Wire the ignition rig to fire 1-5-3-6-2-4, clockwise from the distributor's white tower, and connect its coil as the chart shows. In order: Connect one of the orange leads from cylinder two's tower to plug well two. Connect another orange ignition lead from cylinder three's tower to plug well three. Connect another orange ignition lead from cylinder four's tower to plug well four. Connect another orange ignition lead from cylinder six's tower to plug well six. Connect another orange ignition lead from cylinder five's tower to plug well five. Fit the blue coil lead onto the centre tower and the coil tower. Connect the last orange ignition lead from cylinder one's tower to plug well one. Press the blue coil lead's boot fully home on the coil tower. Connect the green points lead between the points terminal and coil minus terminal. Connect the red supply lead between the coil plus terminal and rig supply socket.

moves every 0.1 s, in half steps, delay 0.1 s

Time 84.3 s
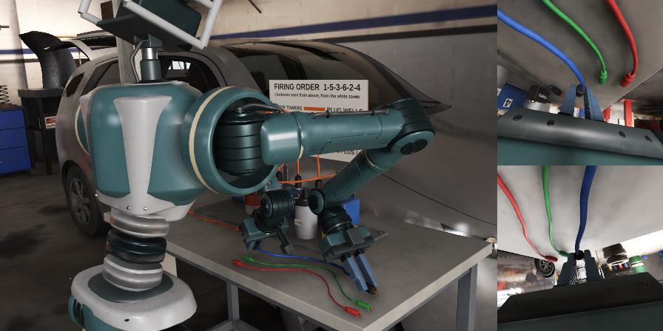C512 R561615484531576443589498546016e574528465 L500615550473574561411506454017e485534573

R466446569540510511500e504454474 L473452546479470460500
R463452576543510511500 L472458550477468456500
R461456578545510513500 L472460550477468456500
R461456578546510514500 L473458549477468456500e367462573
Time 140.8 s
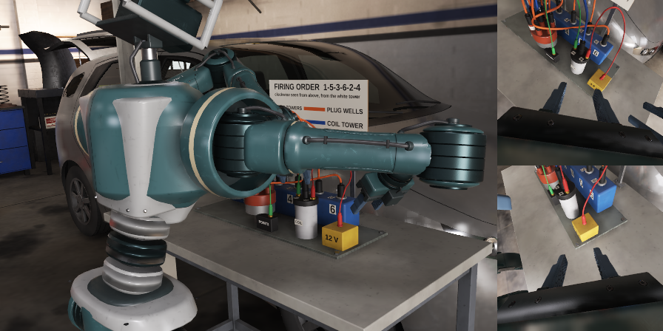C512 R568587521471572564591500541050e573533413 L530571535521572566595500469051e486502560

hold
hold
hold
hold
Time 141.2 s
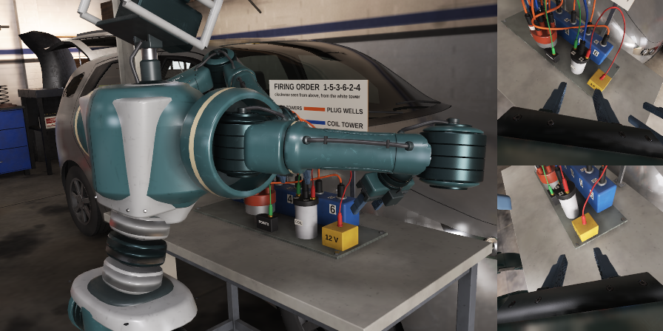C512 R568587521471572564591500541050e573533413 L530571536521572566595500470051e486502560

done
